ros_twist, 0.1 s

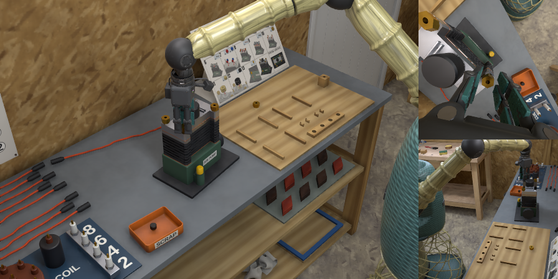R 782 117 242, 0 -1 -100, -34 94 -1, 34. Camera 92 1217 1197, 38 -69 -62, -88 -48 -1

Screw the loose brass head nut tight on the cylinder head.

twist: {linear: {x: 0.001, y: -0.003, z: -0.004}, angular: {x: 0.02, y: 0.05, z: 2.10}}
gripper: {position: 0.034}
